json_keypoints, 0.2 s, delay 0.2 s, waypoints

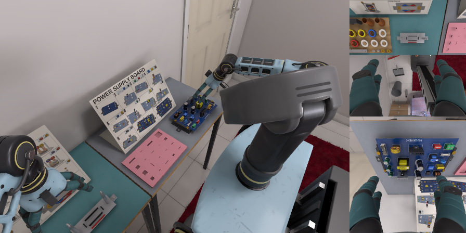R 420 -475 163, 42 1 -91, -2 100 0, 112, tips 19 -66 131, 19 66 131, -19 66 131, -19 -66 131. L 383 281 319, 0 0 -100, 0 -100 0, 112, tips 19 66 131, 19 -66 131, -19 -66 131, -19 66 131. Base. Camera 70 247 814, 41 -55 -73, -79 -61 2
{"right": {"points": [369.7, -475.6, 271.9, 421.2, -540.5, 163.0, 419.0, -408.8, 163.1], "thumb": [18.9, -65.8, 131.0], "index": [18.6, 65.9, 131.4], "middle": [-18.6, 66.3, 131.3], "ring": [-18.6, -66.3, 131.1]}, "left": {"points": [383.2, 280.9, 439.3, 382.9, 215.0, 319.3, 382.9, 346.7, 319.2], "thumb": [18.6, 66.1, 131.0], "index": [18.6, -66.1, 131.0], "middle": [-18.6, -66.1, 131.0], "ring": [-18.6, 66.1, 131.0]}, "base": [0.0, 0.0, 0.000]}

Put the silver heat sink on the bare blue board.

{"right": {"points": [316.2, -463.0, 284.9, 366.8, -526.7, 174.9, 364.2, -395.0, 176.2], "thumb": [18.9, -66.3, 130.7], "index": [18.6, 66.4, 131.5], "middle": [-18.6, 66.4, 131.4], "ring": [-18.6, -66.4, 131.1]}, "left": {"points": [383.6, 281.7, 438.9, 383.6, 215.8, 318.9, 383.5, 347.5, 318.9]}, "base": [0.3, -0.5, -0.001]}
